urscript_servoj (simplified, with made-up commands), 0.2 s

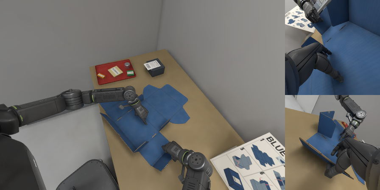R joints 66 46 -73 67 118 -72 -81, 552 -228 873, 0 11 -99, -2 99 11, 20, tips 13 9 91, 15 46 92, 5 36 62, -8 34 56, -18 33 50. L joints 58 14 -58 59 82 -67 -55, 585 10 832, 1 -1 -100, -9 100 -1, 55, tips 11 7 104, 10 -82 105, 5 -38 53, -9 -36 47, -18 -35 43. Torso joints 708. Base. Camera 351 -241 1571, 40 42 -81, 75 -66 2
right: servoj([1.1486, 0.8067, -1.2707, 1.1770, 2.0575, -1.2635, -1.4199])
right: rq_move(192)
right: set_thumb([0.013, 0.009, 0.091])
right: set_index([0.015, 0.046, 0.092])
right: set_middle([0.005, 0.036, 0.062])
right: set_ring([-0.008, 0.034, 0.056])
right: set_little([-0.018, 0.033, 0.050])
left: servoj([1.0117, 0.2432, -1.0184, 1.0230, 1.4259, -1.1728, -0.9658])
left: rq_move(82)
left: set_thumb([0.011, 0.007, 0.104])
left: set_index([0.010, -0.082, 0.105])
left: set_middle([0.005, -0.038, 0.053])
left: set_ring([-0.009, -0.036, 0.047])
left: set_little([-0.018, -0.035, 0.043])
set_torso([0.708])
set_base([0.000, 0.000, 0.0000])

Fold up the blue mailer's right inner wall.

right: servoj([1.1510, 0.8012, -1.2717, 1.1673, 2.0579, -1.2673, -1.4220])
right: rq_move(201)
right: set_thumb([0.013, 0.012, 0.091])
right: set_index([0.015, 0.044, 0.091])
right: set_middle([0.005, 0.036, 0.063])
right: set_ring([-0.008, 0.034, 0.055])
right: set_little([-0.017, 0.033, 0.050])
left: servoj([1.0037, 0.2328, -1.0241, 0.9919, 1.4254, -1.1697, -0.9867])
left: rq_move(129)
left: set_thumb([0.012, -0.006, 0.107])
left: set_index([0.013, -0.074, 0.107])
left: set_middle([0.005, -0.037, 0.053])
left: set_little([-0.018, -0.034, 0.044])
set_torso([0.707])
set_base([0.000, 0.000, 0.0005])
